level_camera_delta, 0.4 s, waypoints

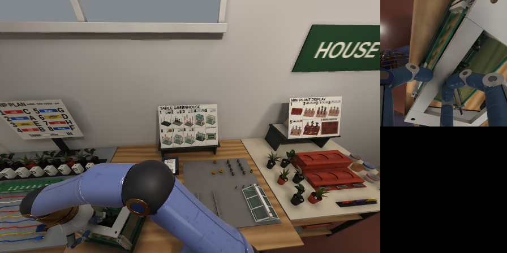R -376 600 178, 2 100 9, 17 -9 98, 15, tips 0 -25 133, 8 9 132, -3 9 132. Base. Camera 806, 0 58 81, 100 0 0

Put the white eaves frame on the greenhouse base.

R499502498500500501485t500520488i483486482m516483479 B500500500
